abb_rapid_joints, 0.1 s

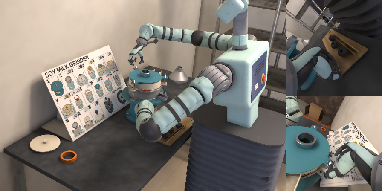R joints 84 37 -55 59 -99 83 129, 609 -55 263, -21 10 -97, 42 91 0, 20, tips 14 17 91, 14 62 92, 5 36 62. L joints 35 57 -55 112 96 -60 -33, 349 146 25, 0 0 -100, 9 100 0, 8, tips 15 -24 91, 15 -52 92, 5 -37 55. Torso joints 217. Base. Camera -315 1410 978, 45 -76 -46, -85 -53 5
T_ROB_R: MoveAbsJ [83.9,36.7,-55.3,59.4,-99.1,82.6,129.3], vmax, fine, tool0;
T_ROB_R: g_MoveTo 19.7;
T_ROB_R: Set_thumb [13.6,16.7,90.9];
T_ROB_R: Set_index [13.7,61.6,91.9];
T_ROB_R: Set_middle [5.3,36.4,62.1];
T_ROB_L: MoveAbsJ [35.0,57.1,-55.3,112.5,96.1,-60.0,-33.1], vmax, fine, tool0;
T_ROB_L: g_MoveTo 8.2;
T_ROB_L: Set_thumb [14.6,-23.8,91.0];
T_ROB_L: Set_index [15.4,-52.1,91.7];
T_ROB_L: Set_middle [5.3,-37.0,54.7];
Set_torso [216.5];
Set_base [0.0,0.0,0.0];

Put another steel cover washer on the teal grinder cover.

T_ROB_R: g_MoveTo 20.1;
T_ROB_R: Set_thumb [13.6,16.4,90.9];
T_ROB_R: Set_index [13.9,62.1,92.1];
T_ROB_R: Set_middle [5.3,36.6,61.9];
T_ROB_L: MoveAbsJ [37.5,59.3,-54.8,115.5,99.0,-61.9,-29.6], vmax, fine, tool0;
T_ROB_L: g_MoveTo 0.0;
T_ROB_L: Set_thumb [15.3,-31.9,87.7];
T_ROB_L: Set_index [16.8,-43.5,87.6];
T_ROB_L: Set_middle [5.2,-38.0,52.7];
Set_base [0.1,0.2,0.0];
